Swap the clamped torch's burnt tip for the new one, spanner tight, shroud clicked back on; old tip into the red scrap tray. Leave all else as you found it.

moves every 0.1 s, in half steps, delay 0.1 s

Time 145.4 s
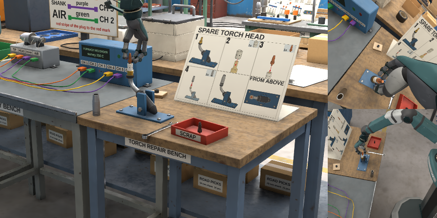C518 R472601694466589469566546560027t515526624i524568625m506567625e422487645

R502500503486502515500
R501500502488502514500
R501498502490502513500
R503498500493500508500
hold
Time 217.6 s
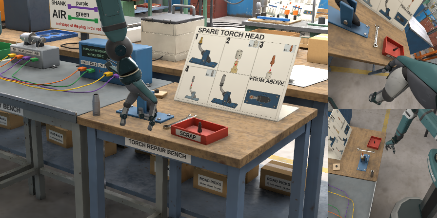C518 R483635622476596485591528532048t515504624i515589625m506544574e445493614

B553500500
B553500500
B547500499
B535500499
B519500500
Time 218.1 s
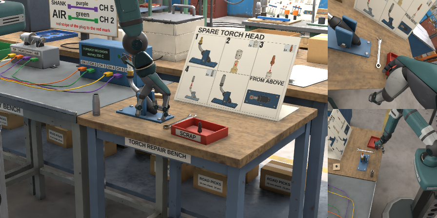C518 R493635645476596484591528532048t515504624i515589625m506544574e455493637

hold
hold
hold
hold
hold
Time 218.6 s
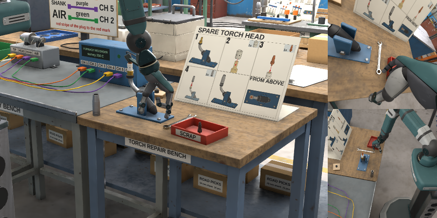C518 R494635648476596485591528532048t515504624i515589625m506544574e456493638

hold
hold
hold
R500500500
hold
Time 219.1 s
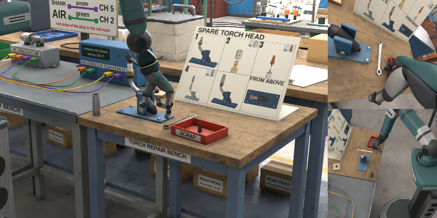C518 R494635648476596485591528532048t515504624i515589625m506544574e456493638

hold
hold
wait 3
R498500501
hold
hold
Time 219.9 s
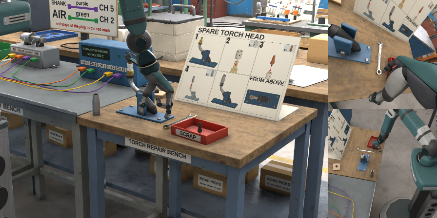C518 R494635648476596485591528532048t515504624i515589625m506544574e456492638

hold
R498508501
R498518501
R500526503
R500526503
R498524501
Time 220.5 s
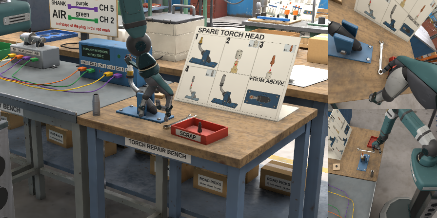C518 R494639648476596485590528532048t515504624i515589625m506544574e457497638

R500518500
R500510500
hold
R505500504500498500500
R513500510
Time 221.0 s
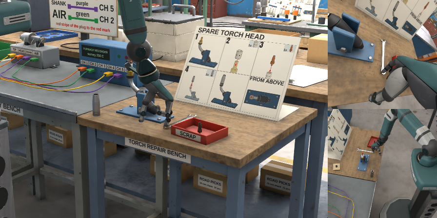C518 R494642648476596485590528532048t515504624i515589625m506544574e457499639

R526500518500498500500
R539500525500496500500
R550500533
R556500538502500499500
R557500539503504500500
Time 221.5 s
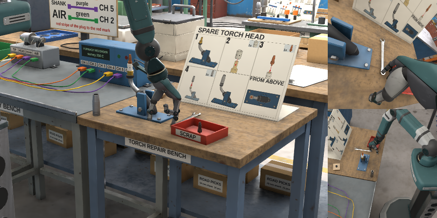C518 R503642654476596484590528534047t515504624i515589626m506544574e458503642

R555500539506510501500
R545500533506514501500
R535500526507516500500
R522500516506512501500
R515500506503508500500
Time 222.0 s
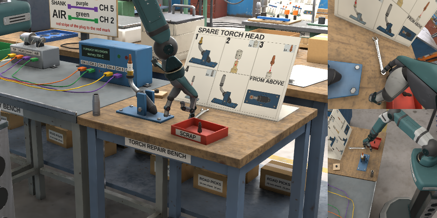C518 R515642663474596492592528526047t515504624i515589626m506544574e458509644

hold
hold
hold
R506500495500502500500
R514500492
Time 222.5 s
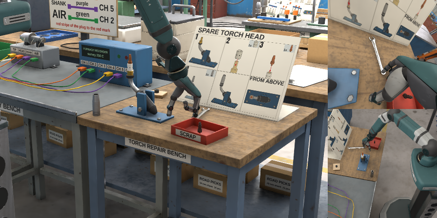C518 R516642663473596493593528525047t515504624i515589626m506544574e458510644

R526500488500506503500
R534498485501510504500
R533496487502516506500
R527498492505524506500
R521498494508530507500
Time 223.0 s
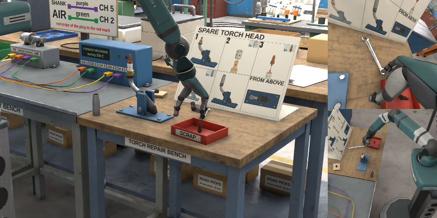C518 R523642660469595497594531516048t515504624i515589625m506544574e460514641

R519498496509534506500
R518498497510534503500
R516500498510534503500
R518498497511534504500
R519498496509536506500
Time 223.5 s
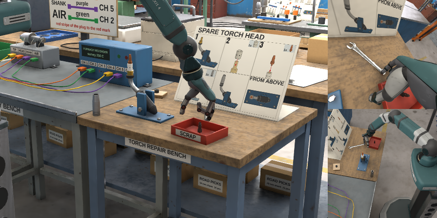C518 R528641660467593515593535490048t515504624i515589626m506544574e460517639

R524498495509536506500
R527500492508534504500
R536498488508530501500
R544500479508526497500
R552502473506520488500
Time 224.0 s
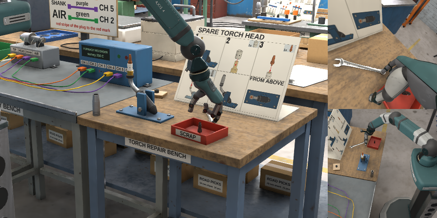C518 R535641659471590532585540466048t515504624i515589626m506544574e461524637

R557506469507514480500
R556506471505510474500
R549508475504506472500
R540506487503502478500
R530504503502500486500
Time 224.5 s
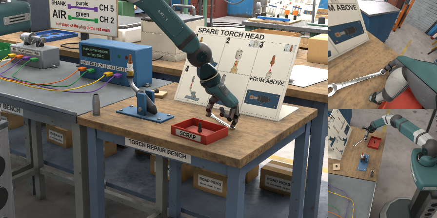C518 R550642652491592538588525459047t515504624i515589626m506544574e461531633

R516502525500496493500
R504500542500492497500
R495500554500492500500
R492500556500492500500
R493500543500494500500
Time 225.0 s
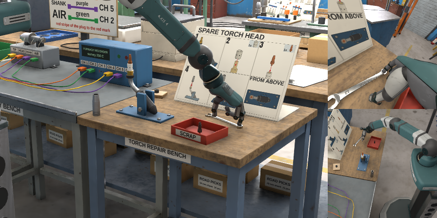C518 R552643661493592538591522464048t515504624i515589625m506544574e459535637

R496500528500496500500
R498500514500498500500
hold
hold
hold
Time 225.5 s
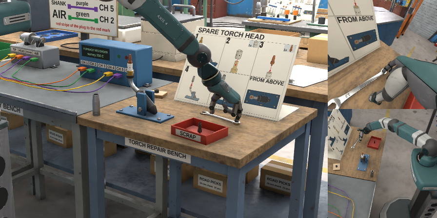C518 R552643666492592538592522466048t515504624i515589625m506544574e459536639

R497500510500498500500
R493500520500496500500
R488500537500494500500
R481500552500492500500
R478500564500490500500
R476500571500488500500
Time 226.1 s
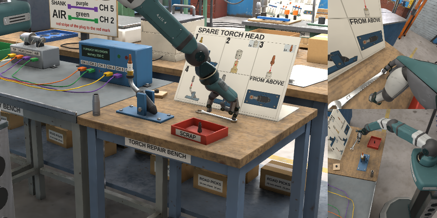C518 R549643674490592538593522471048t515504624i515589625m506544574e458535644

R473500568500488500500
R473500560500488500500
R478500544498490501500
R485500526498492501500
R492500513
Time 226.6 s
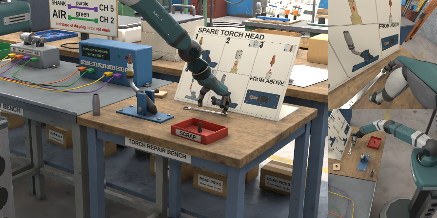C518 R543643689487593535596522480048t515504624i515589625m506544574e456533650

hold
hold
hold
R497500502498496501500
R493500508496492501500
R485500514493486500500
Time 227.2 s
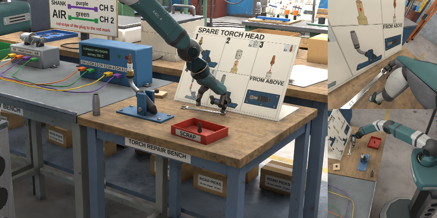C518 R542643690485593534596522482048t515504624i515589625m506544574e456533651

R478498521491482502500
R467498533491478502500
R457500543491478502500
R448500547494480502500
R443500543498486501500
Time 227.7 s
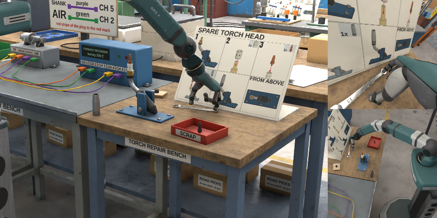C518 R534643697479595524598522497048t515504624i515589625m506544574e454529656

R441498535500490500500
R445498524500492500500
R459500516
R473502510
R488500507
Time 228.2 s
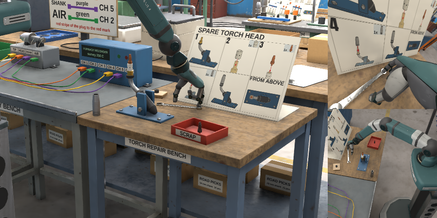C518 R521643704478595523598522505048t515504624i515590625m506544574e453521661

hold
hold
hold
R498500501497496500500
R500500500496492501500
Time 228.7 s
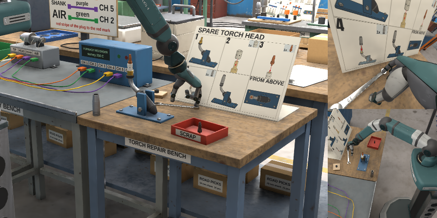C518 R520643704477595522597522505048t515504624i515590625m506544574e452520661

R499500498491486502500
R499500498490482503500i500499500
R499500498490482503500
R496500498491484502500
R488500501496490501500
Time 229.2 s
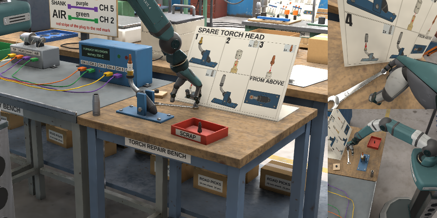C518 R519643703474596511595524517048t515504624i515589625m506544574e452521661

R478500504497494500500
R460500507500496500500
R446500508500494500500i501500500
R436500508500494500500
R434500505498494501500
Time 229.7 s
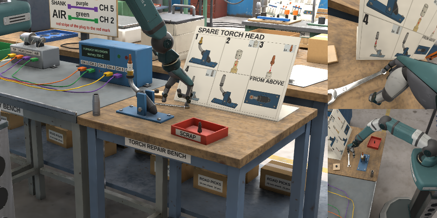C518 R509643705474596509595524522048t515504624i516589625m506544574e451515664

R437498503496494505500
R445498504496494508500
R460498503496496508500i499500500
R474496502
R488484501498498501500
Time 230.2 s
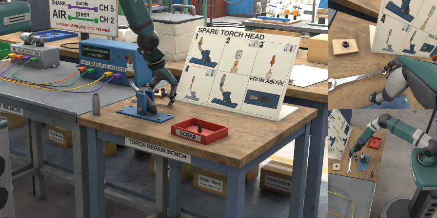C518 R496642705469595505592529525048t515504624i515589625m506544574e448509667

R496472501
R500464503
R500466500
R500478500
hold
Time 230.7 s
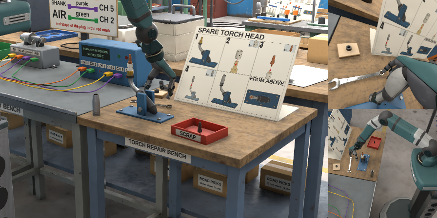C518 R496635705469595505592529526048t515504624i515589625m506544574e447502667

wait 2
Ri501501500m500500501
Rt500496501i502505501m499501512
Rt500491500i505509500m498510532
Rt500487499i506510500m499539546
Rt500488498i507511498m501559536
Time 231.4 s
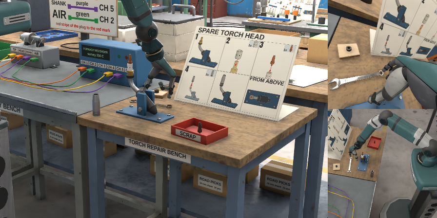C518 R496635705469595505592529526060t515498625i518596626m505548598e447502667

Rm502544517
Ri502504499m502525502
Rm501511500
Rm500507500
hold
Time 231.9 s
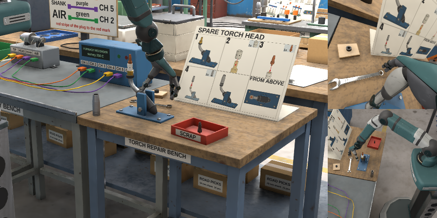C518 R496635705469595505592529526096t515488623i524606624m507604625e447502667

R498498501t500512501i500493501m500492500
R492492506500498500500t500516501i500488501m500488500
R482484513498492501500t500515501i500487501m500488500
R468468521497486500500t500512500i500488500m500488500
R453454531498482497500t500513500i500489500m500488500
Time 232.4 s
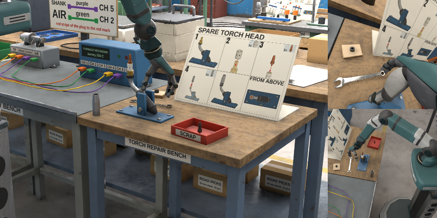C518 R492631707469595502591529530071t515505624i524591626m506592625e445498668

R439446536498476497500t500513500i500489500m500488500
R431446535496474495500t500505500i500489500m500488500
R422450526498472494500t500503500i500495500m500495500
R414458512500472490500t500502500i500495500m500496500
R410472487503474488500t500503500m500498500
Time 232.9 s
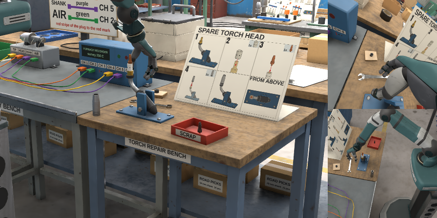C518 R475618713475597495583524550046t515516624i524577626m506577625e435483672

R412486466504478485500t500506499i500495499m500495499
R420500447505484486500t500500499i500499500m500499500
R427508437505488486500t500499500
R433512431505492486500
R436514428505494486500t500500501
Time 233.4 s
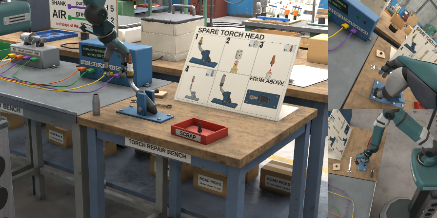C518 R455618700489599496577510563042t515518624i524575626m506575625e430476671

R443518431505496486500
R450520437504496489500
R460520450503498490500
R472518463502498493500
R484520479
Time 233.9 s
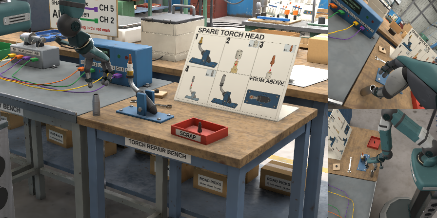C518 R444622686499600500576500565042t515519625i524575626m506575625e434482672

R494520492
R499512498500500500500
hold
hold
hold
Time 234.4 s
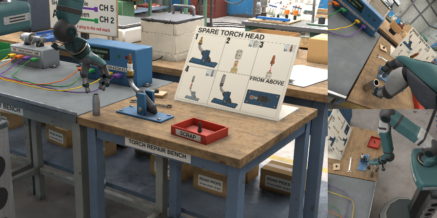C518 R443625684500600500576500565042t515519625i524575626m506575625e435486673

hold
R501516502
R501532502
R500550500
R500558500
R500554500
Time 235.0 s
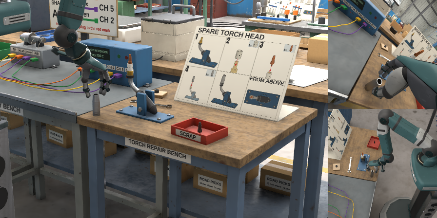C518 R443633685500600500576500565042t515519625i524575626m506575625e438495676

R500542500
R500524500
hold
hold
Rt500506500i500494500m500495500
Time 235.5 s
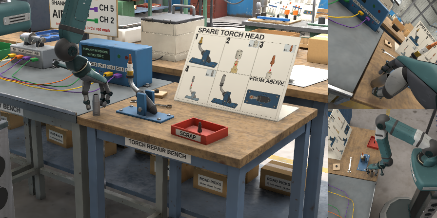C518 R443640685500600500576500565042t515519625i524575626m506575625e439502677

hold
Rt500506500i500494500m500495500
Rt500505500i500494500m500495500
Rt500505500i500494500m500495500
Rt500505500i500494500m500495500
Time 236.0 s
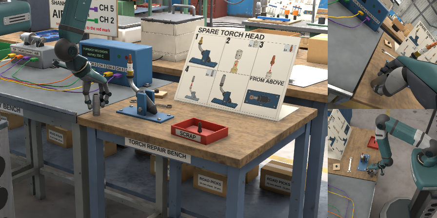C518 R443640685500600500576500565025t515527625i524565626m506567625e439502677

Rt500505500i500494500m500495500
Rt500500499i500499500m500495500
Rt500504499i500497499m500498499
Rt501510497i499495498m500497498
Rt501512497i499494498m500497498
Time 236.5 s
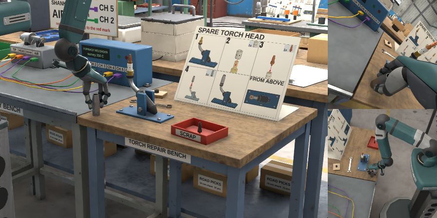C518 R443640685500600500576500565020t515528625i524562626m506564625e439502677

hold
hold
Rm500496498
hold
Rt501511497
hold
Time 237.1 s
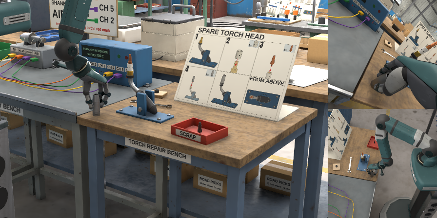C518 R443640685500600500576500565019t515529624i524562626m507564625e439502677

R500496500i499494498
R500484500t501511497m499495498
R503468500t501512497
R514444505
R527424510500502500500t501513497i499493498
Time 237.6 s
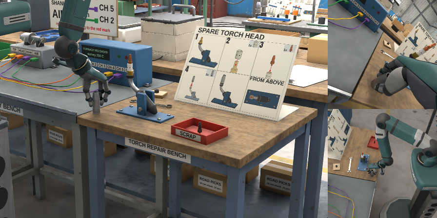C518 R443636685500600500576500565018t515530624i524562625m506564625e438495675

R540412513500504500500t501513496m500494498
R546410515500506500500
R549412515i498492498
R550412517502504499500
R550412517502504499500
